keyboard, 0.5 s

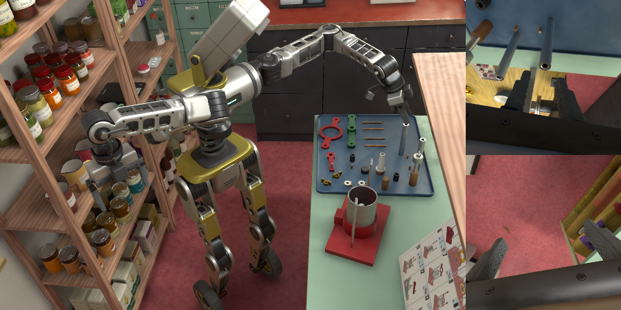R -356 760 766, 0 100 0, 80 0 60, 110. L 493 972 1245, 41 90 -14, 33 0 95, 36. Base. Camera 2031, -7 65 75, 99 11 0

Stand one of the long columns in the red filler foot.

L> d1 f9 s1
